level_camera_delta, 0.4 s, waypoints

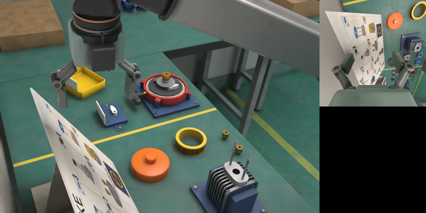R -80 350 457, -5 100 7, 94 3 34, 96. Base. Camera 643, 4 62 79, 100 -6 0

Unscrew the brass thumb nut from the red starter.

R534517614497541501458 B500500500
